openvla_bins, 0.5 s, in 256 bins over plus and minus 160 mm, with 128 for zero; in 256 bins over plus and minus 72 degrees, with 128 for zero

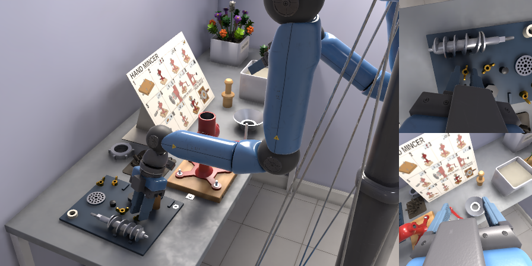R 202 -221 1456, -53 27 80, 71 -38 60, 78. L -166 220 1231, -28 91 29, -70 -40 59, 27. Base. Camera 901, 1 -83 -55

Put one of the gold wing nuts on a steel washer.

128 128 128 128 128 128 211 128 132 131 128 127 128 0 128 128 128
